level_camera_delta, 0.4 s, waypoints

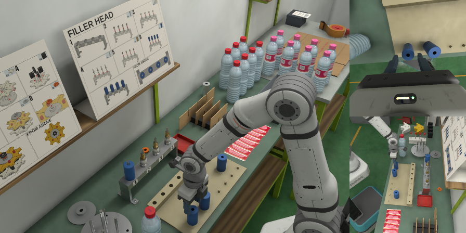R 51 983 738, 0 100 0, 60 0 80, 53. Base. Camera 1084, -1 63 78, 100 1 0

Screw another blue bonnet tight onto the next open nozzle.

R500543500500500500500 B500500500
